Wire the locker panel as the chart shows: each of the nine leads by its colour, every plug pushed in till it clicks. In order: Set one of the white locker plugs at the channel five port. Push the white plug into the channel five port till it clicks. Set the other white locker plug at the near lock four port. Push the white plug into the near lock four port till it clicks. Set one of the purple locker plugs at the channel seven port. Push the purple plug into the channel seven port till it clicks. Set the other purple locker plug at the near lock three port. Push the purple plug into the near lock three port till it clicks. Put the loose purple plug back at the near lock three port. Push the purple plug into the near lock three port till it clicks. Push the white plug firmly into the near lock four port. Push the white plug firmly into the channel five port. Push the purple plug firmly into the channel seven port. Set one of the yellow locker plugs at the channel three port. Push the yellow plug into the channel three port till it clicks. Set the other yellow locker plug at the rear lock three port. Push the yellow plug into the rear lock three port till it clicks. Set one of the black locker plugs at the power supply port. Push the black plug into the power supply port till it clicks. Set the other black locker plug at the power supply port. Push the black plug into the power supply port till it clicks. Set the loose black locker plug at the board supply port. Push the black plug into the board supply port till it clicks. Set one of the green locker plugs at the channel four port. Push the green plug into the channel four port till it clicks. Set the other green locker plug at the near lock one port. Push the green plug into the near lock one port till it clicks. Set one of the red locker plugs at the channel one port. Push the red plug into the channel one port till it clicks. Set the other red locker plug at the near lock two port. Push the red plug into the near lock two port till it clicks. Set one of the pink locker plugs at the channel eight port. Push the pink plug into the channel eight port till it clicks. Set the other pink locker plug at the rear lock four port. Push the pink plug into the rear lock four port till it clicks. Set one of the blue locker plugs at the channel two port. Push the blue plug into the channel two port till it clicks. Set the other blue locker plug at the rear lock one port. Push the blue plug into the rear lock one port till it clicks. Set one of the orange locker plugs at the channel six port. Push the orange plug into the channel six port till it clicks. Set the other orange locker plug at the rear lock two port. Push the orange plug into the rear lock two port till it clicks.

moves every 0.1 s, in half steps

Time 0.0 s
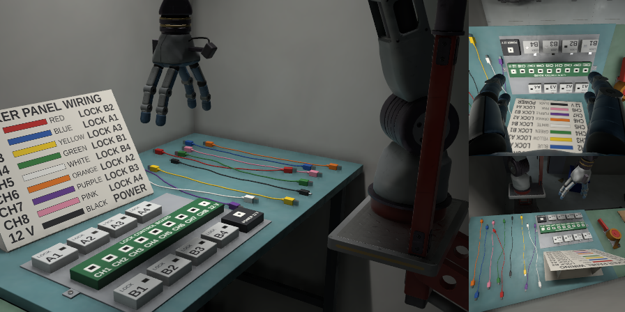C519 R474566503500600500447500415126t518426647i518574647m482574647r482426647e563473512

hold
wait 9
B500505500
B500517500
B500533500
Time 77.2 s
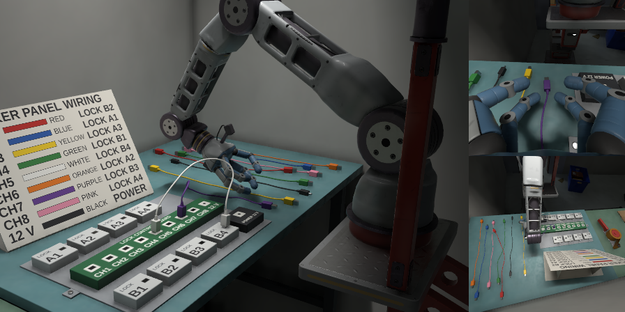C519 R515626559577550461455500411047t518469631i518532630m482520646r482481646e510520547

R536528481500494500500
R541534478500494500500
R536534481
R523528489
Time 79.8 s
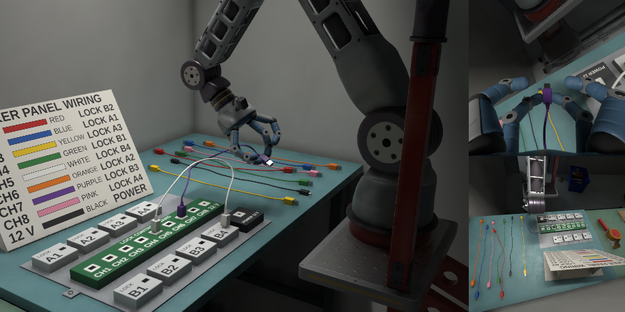C519 R520602548560574471424543452048t518469631i518532630m482514645r482487644e532488528

R479446467547548504500
R475454463545550504500
R472458459543552504500
R468464456539554505500
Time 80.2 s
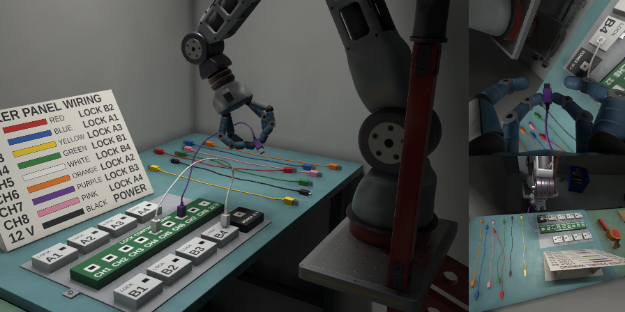C519 R514593540548585478413549500048t518469631i518532630m482514645r482487644e542478515

R465468452537556505500
R463476451535556503500
R463480451533558504500
R461484451529560504500
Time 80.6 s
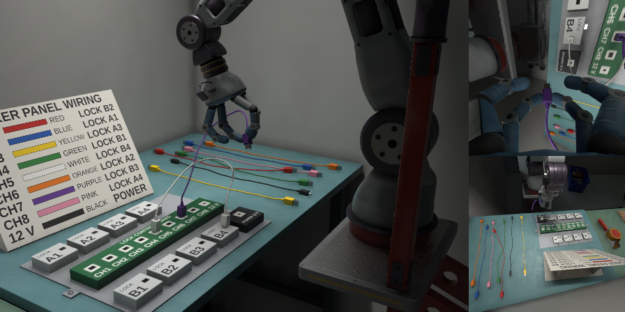C519 R506588529537591483423541548048t518469631i518532630m482514645r482487644e548474506

R461488449527562504500
R459494449523564503500
R461496449520564501500
R459502451518564501500
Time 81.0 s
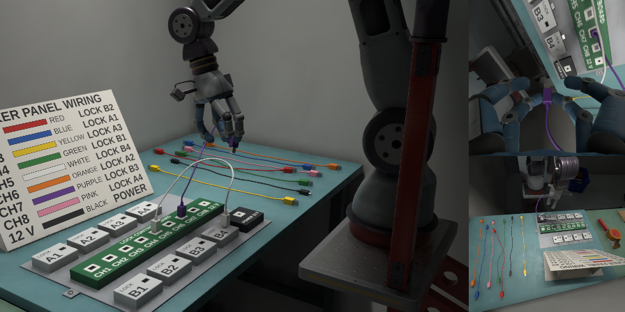C519 R497587518528594484454528584048t518469631i518532630m482514645r482487644e551472501

R459506449516566500500
R461514449516566496500
R461522449513566494500
R461536449511566490500
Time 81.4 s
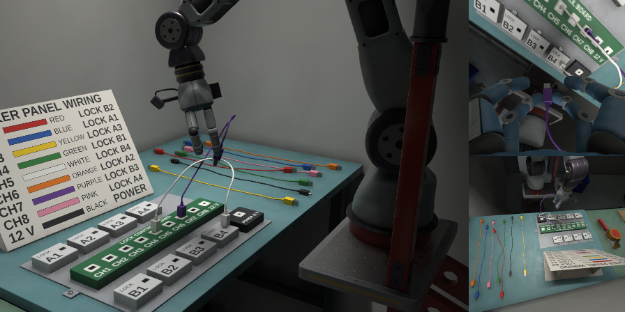C519 R488590507523595482501518598048t518469631i518532630m482514645r482487644e547473498

R465550452510564486500
R470566462509562481500
R478582473509560477500
R485602482506544473500
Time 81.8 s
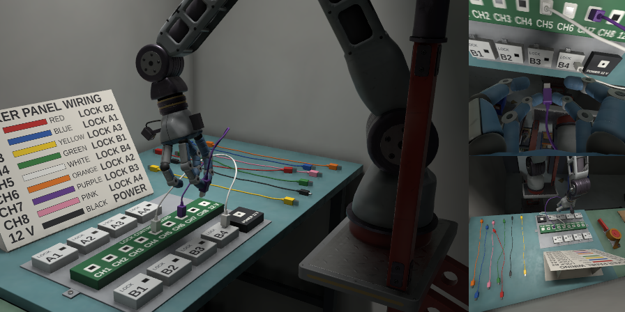C519 R483606499530593477546507589048t518469631i518532630m482514645r482487644e532480499

R490610487502526473500
R493596495499512480500
R500570498498504486500
R500536500
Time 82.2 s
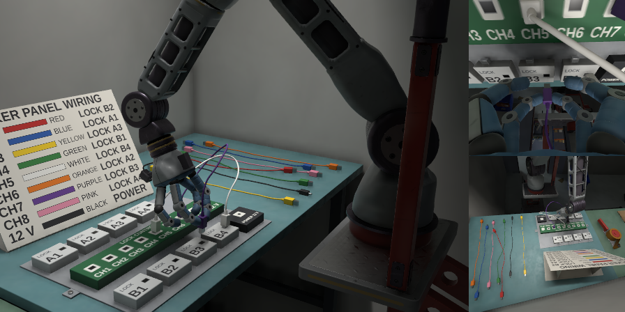C519 R482625498541587474554500584048t518469631i518532630m482514645r482487644e513493503

R500512500
hold
hold
Rm500492499r500509499
Rm500487494r500513494
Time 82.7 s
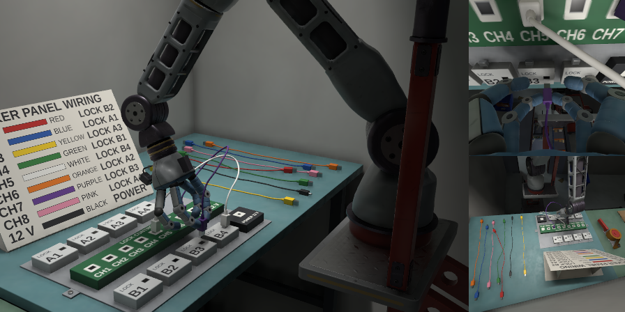C519 R482625498541588474553500584048t518469631i518532630m482514645r482487644e512494503

hold
Rm500486493
hold
hold
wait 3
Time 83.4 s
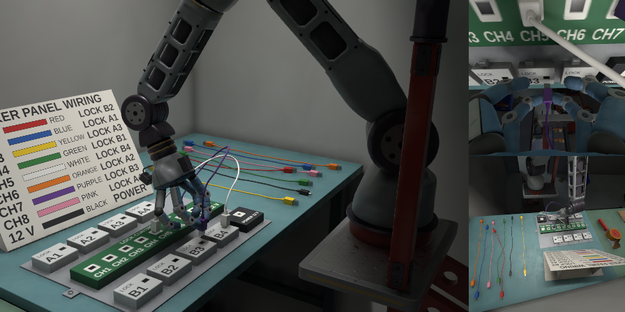C519 R482625498541588474553500585048t518469631i518532630m482514645r482487644e512494503

R498506498499496494500
R496514499499494490500
R496518499501496492500
R500516500
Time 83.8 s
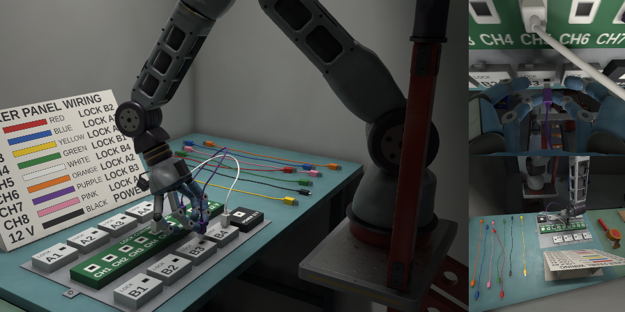C519 R481627498546585475551498586048t518469631i518532630m482514645r482487644e508497503

R500516500500500500500
R500518500
R502518500
R502518498
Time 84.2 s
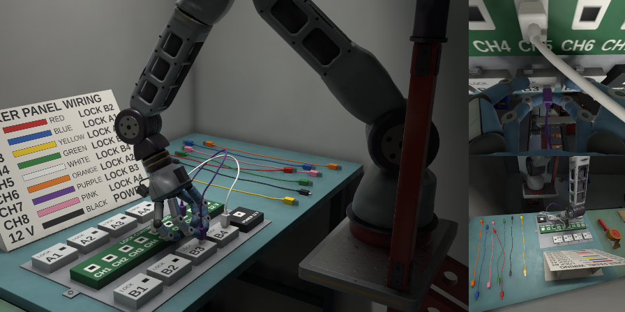C519 R482631498546585475551498586048t518469631i518532630m482514644r482487644e506499503

R502514498
hold
R502506500
hold
Rm500506500r500493500
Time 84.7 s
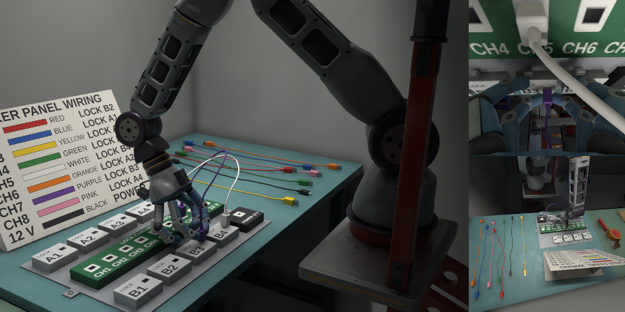C519 R482632498546585475551498586048t518469631i518532630m482514644r482487643e505500503

Rm500506499r500494499
Rm500506498r500494498
Rm500507500r500492500
Rm500503502r500496503
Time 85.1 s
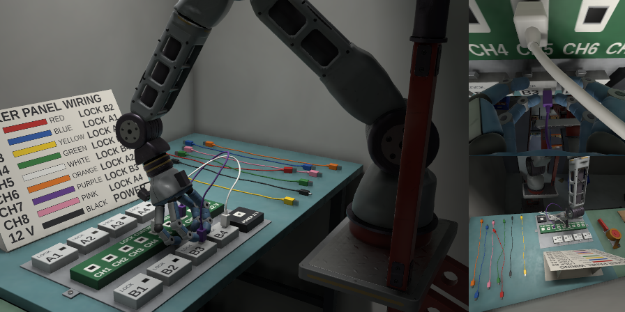C519 R482632498546585475551498586048t518469631i518532630m482521643r482480642e505500503

Rm500498502r500501502
Rm500496502r500504502
Rm500498502r500502502
hold
Rr500499502
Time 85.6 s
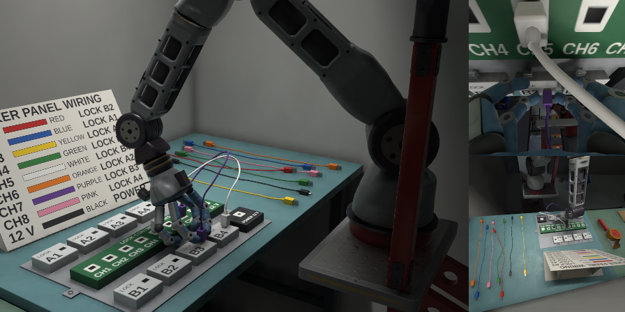C519 R482632498546585475551498586047t518469631i518532630m482520646r482480646e505500503

hold
hold
R502476500
R506454499
R506464499
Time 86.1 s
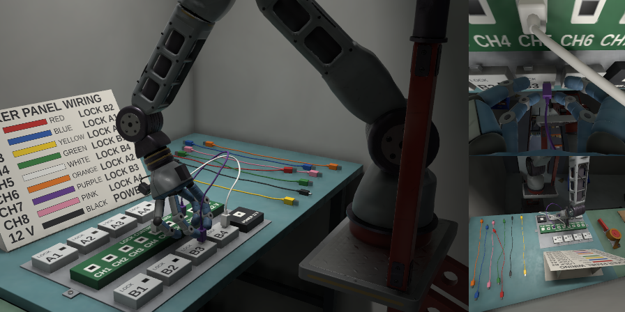C519 R482627497545586475551498586047t518469631i518532630m482520646r482480647e508497502

R502488500
hold
hold
Rm500493501r500508500
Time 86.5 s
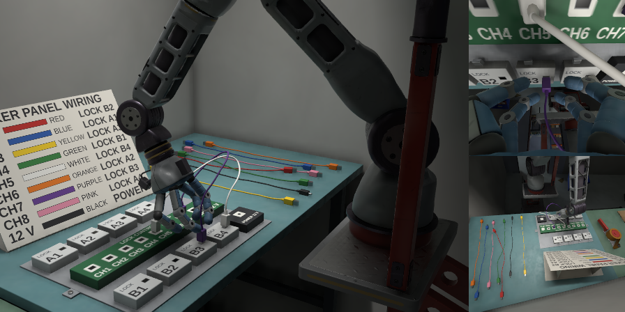C519 R483626497546585475551498586047t518469631i518532630m482520646r482480647e509496502

hold
Rm500492500r500508500
Rm500490498r500509498
Rr500507499
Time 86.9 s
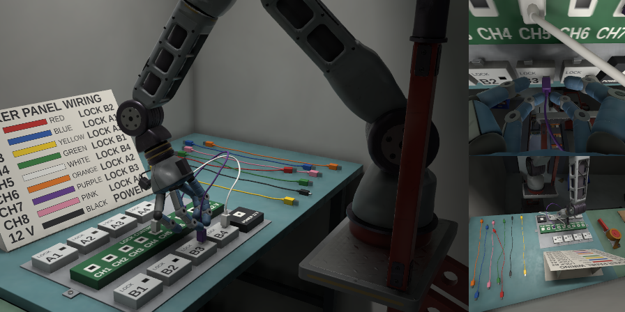C519 R483626497546585475551498586047t518469631i518532630m482510646r482490646e509496502

Rr500505499
Rm500495499r500504499
Rm500493498r500506498
Rm500490497r500508497
Rm500489496r500510496
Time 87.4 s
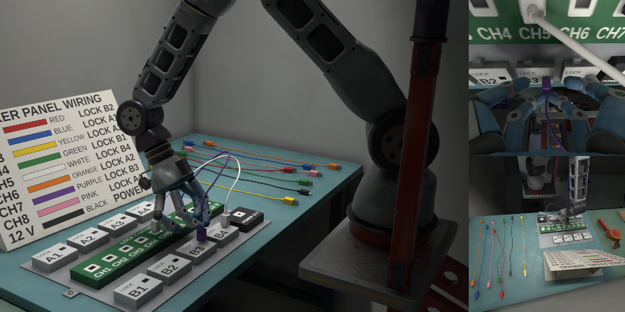C519 R483626497546585475551498586048t518469631i518532630m482508647r482491646e509496502

Rm500488495r500512495
Rm500487494
R500502500r500513494
R500508498
R500516498
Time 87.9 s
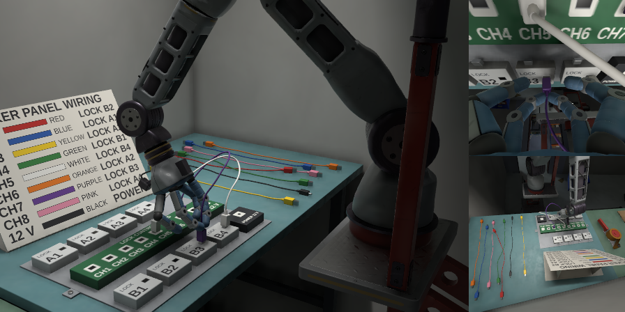C519 R483626497546585475551498586047t518469631i518532630m482508646r482492646e509496502

R502520498
R502524500m500498499r500504499
R502518500m500497499r500506499
Rm500495499r500507499
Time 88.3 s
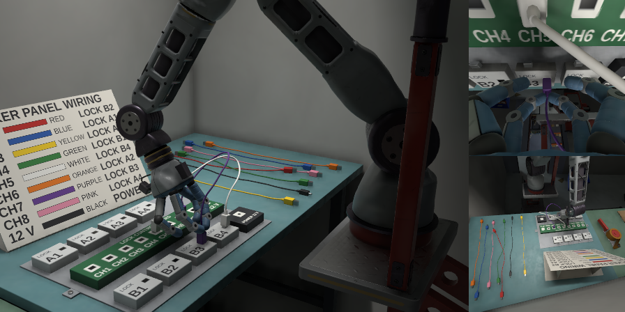C519 R483628497546585475551498586048t518469631i518532630m482508645r482492645e508497502

R498508500m500493499r500507500
R498502502m500492499
R498500502m500492499r500507500
hold
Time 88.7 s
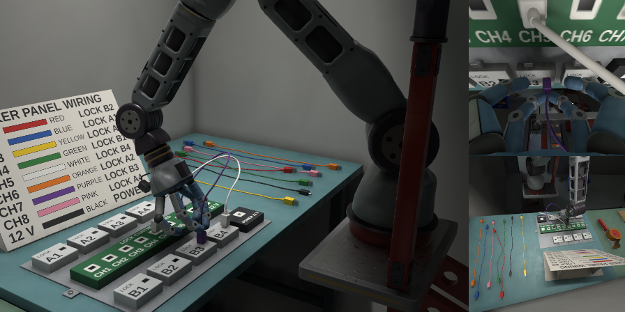C519 R482627497546585475551498586048t518469631i518532630m482509647r482492648e508497502

R500504500m500496497r500502497
Rr500499498
Rm500506499r500494499
Rm500506499r500492500
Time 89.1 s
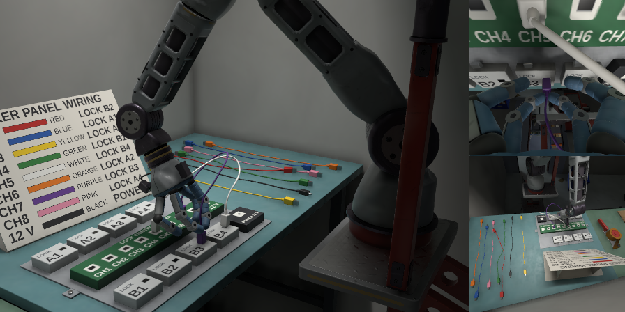C519 R482628497546585475551498586047t518469631i518532630m482510646r482489646e508497502

Rm500507500r500490501
Rm500509501r500491501
Rm500507501r500495501
Rm500504501r500499500
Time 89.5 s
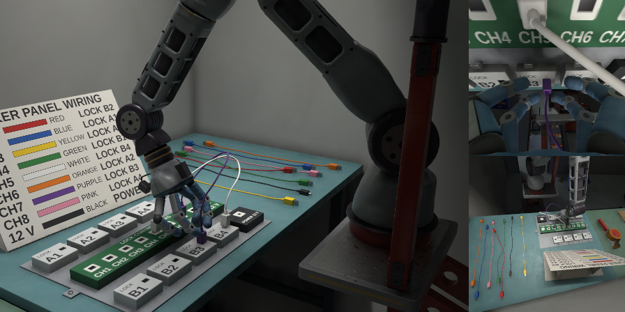C519 R482628497546585475551498586048t518469631i518532630m482519646r482480647e508497502

hold
hold
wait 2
R497492505501504504500
R491482511503508508500
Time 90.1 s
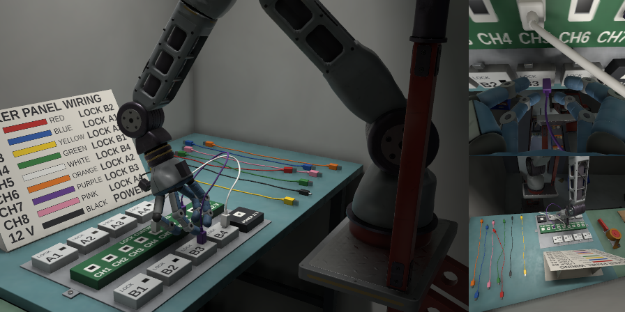C519 R482627498543586475553498585047t518469631i518532630m482520647r482481647e509496503

R493472523506506513500
R496472533509502519500
R507482537509492519500
R518496540506482513500
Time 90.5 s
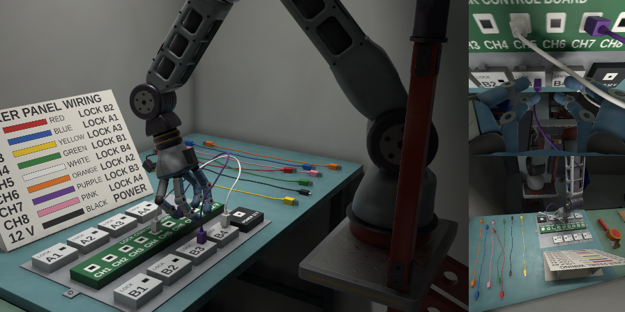C519 R482622505533592480551500586047t518469631i518532630m482520647r482481647e517490504

R523504537505476509500
R524510531505472505500
R526512525502468500500
R523510521499468496500
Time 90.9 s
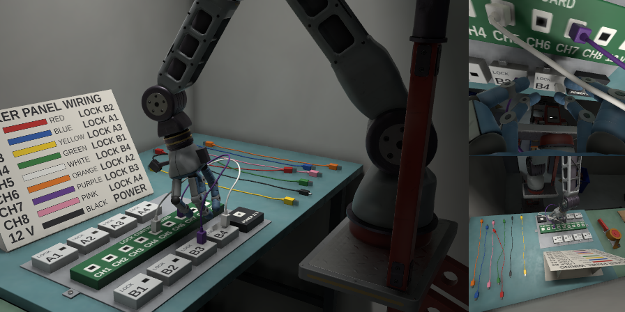C519 R487624512534594489531500595047t518469631i518532630m482520647r482481647e519488505

R524508515499468492500
R524508511499470490500
R523504505499478492500
R520500501499484496500
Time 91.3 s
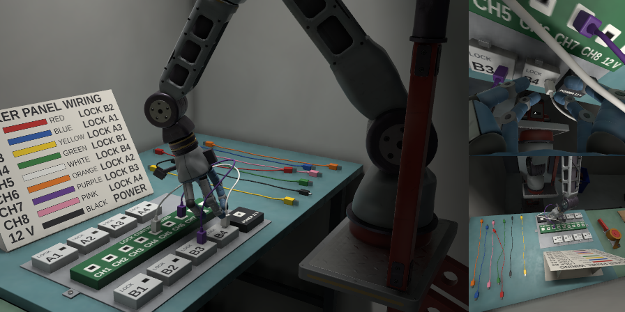C519 R493625514540591495512500599047t518469631i518532630m482520647r482481647e518489504

R512498500
hold
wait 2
R500502502
R501504504
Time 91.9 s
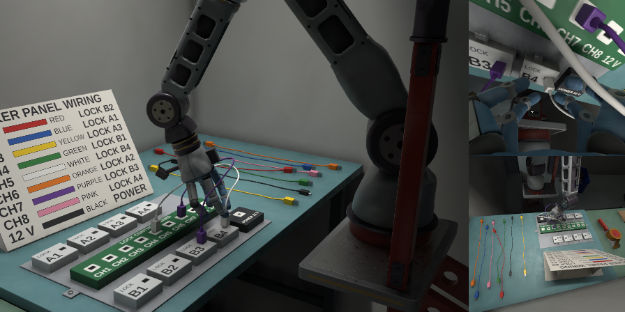C519 R494625514541591496510500599047t518469631i518532630m482520647r482481647e518489504

R501504504
hold
hold
Rm500492500r500508500
hold
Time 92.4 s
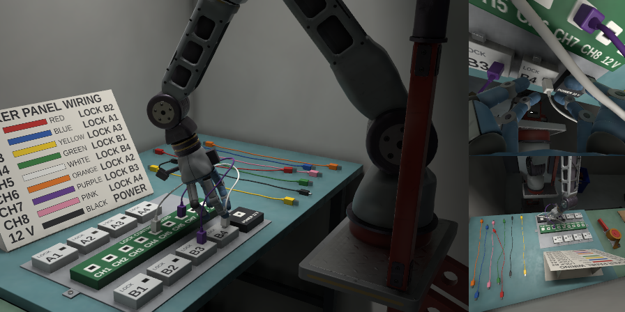C519 R494626515541591496510500599047t518469631i518532630m482519647r482482647e518489505

Rm500491499r500509499
Rm500491498r500509498
Rm500490498
Rm500490498r500504499
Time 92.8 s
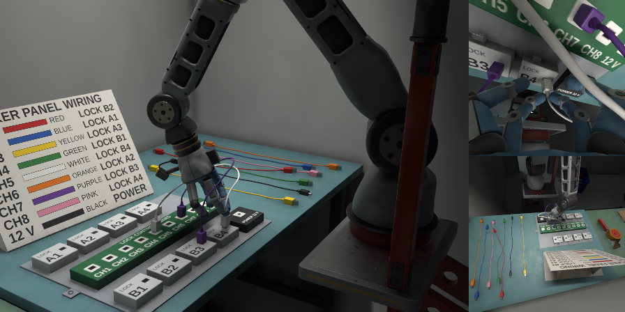C519 R494626515541591496510500599047t518469631i518532630m482510646r482491646e518489505

Rm500490497r500506498
Rm500489496r500509497
Rm500488494r500511496
Rm500487494r500512496
Rr500513495
Rr500513494
hold
R502508500
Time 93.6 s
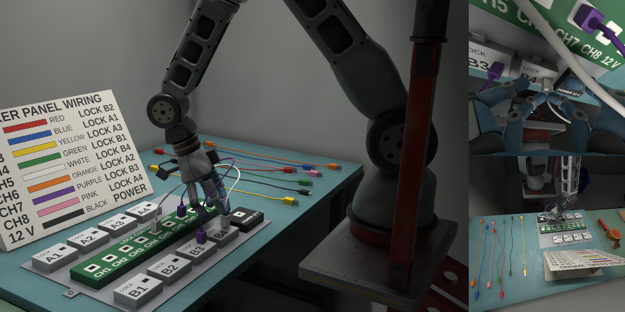C519 R494626515541591496510500599047t518469631i518532630m482508647r482491646e518489504

R502514500
R502518500m500497498r500503499
R504518499m500496498r500506499
R504516501m500494497r500508498
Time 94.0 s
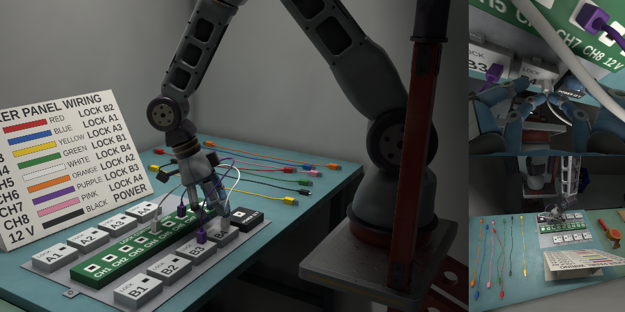C519 R494627515541591496510500599048t518469631i518532630m482509645r482491645e517490505

Rm500492497r500508499
R502508502m500490497r500507500
R500502502m500491498
R500500502
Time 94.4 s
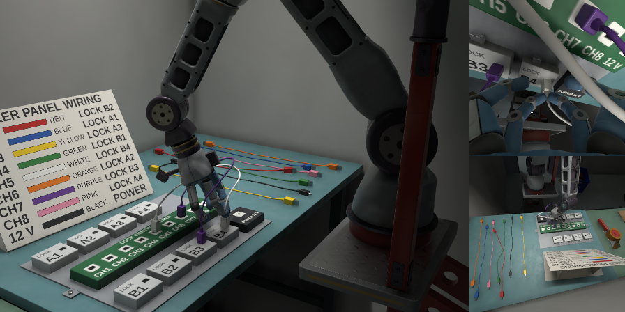C519 R494627515541591496510500599048t518469631i518532630m482508647r482491647e517490505

hold
Rm500496498r500505498
Rm500494496r500507496
Rm500506499r500494499
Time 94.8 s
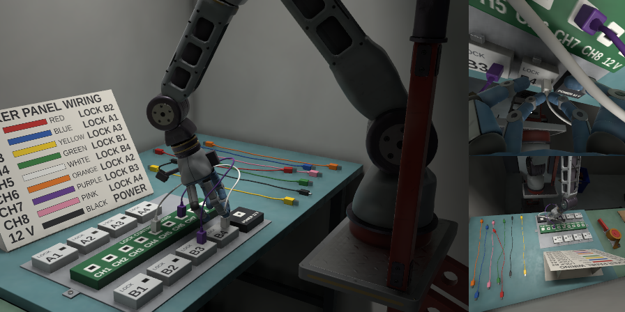C519 R494627515541591496510500599047t518469631i518532630m482508646r482491647e517490505

hold
Rm500506499r500494499
Rm500509501r500492500
Rm500506501r500489501
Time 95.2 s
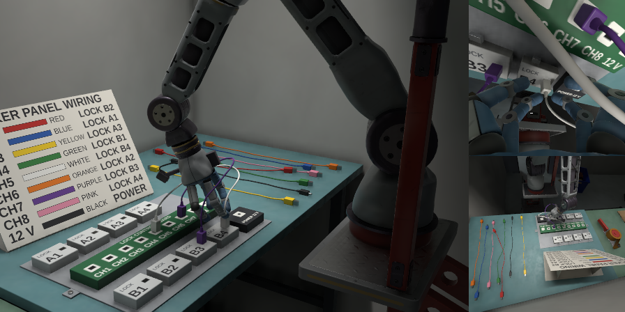C519 R494627515541591496510500599048t518469631i518532630m482516646r482484645e517490505

Rr500491502
Rr500497502
Rr500501501
Rr500503500
hold
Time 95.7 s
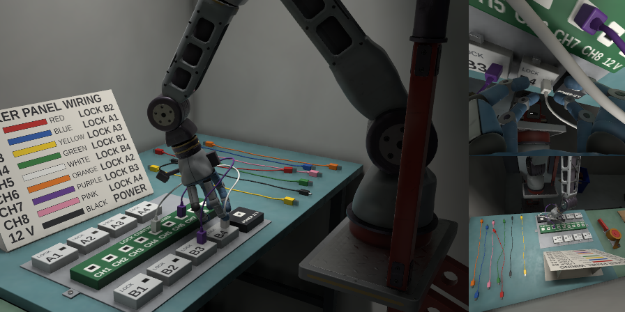C519 R494627515541591496510500599047t518469631i518532630m482519646r482479647e517490505

hold
hold
hold
R496494499501504506500
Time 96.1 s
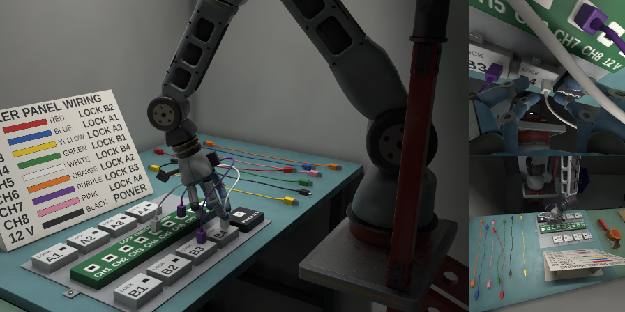C519 R494627515541591496510500599047t518469631i518532630m482519646r482480647e517490505

R492488497502508514500
R485478496502518518500
R479472493502526518500
R476468487502532514500
